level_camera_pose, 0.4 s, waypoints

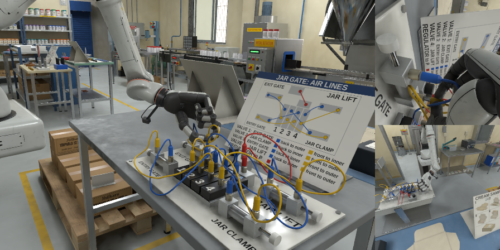R 74 304 847, 44 51 -74, 88 -6 48, 0, tips 24 52 155, 26 79 157, 9 64 88, -14 61 79, -31 60 71. Base. Camera 390, 1 29 96, 100 -2 0
R518576462544551426588494548000t500500500i500500500m500500500r500500500l500500500 B500500500

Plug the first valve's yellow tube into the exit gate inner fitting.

R519576462544551426588494548001t502515493i503486492l501500500
